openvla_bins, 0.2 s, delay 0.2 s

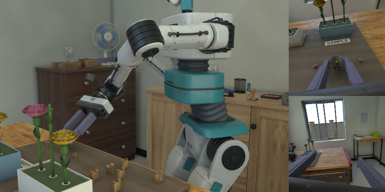R -187 -191 1505, -69 19 -70, -69 11 72, 128. L -245 131 933, -55 68 -49, -73 -11 67, 43. Camera 1139, 0 -99 -17

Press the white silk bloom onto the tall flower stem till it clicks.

128 128 128 128 128 128 255 129 98 117 128 128 128 84
